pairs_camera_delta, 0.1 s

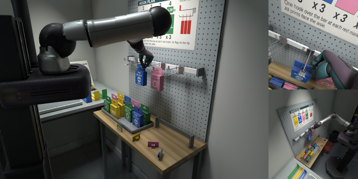R 64 -154 1141, -8 82 56, 84 -25 48, 0, tips 14 39 124, 23 51 126, 6 51 125, -10 42 56, -22 42 51. Base. Camera 606, 0 -95 -31

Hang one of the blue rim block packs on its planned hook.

position x=+11 y=-2 z=+8 rotation rx=+0.2 ry=+0.1 rz=+0.0 thumb thumb_x=+1 thumb_y=+18 thumb_z=-8 index index_x=-2 index_y=-9 index_z=-4 middle middle_x=-1 middle_y=-7 middle_z=-3 ring ring_x=+0 ring_y=+1 ring_z=+0 little little_x=+1 little_y=-1 little_z=+1 | base forward=+0 left=+0 turn_left=+0.0
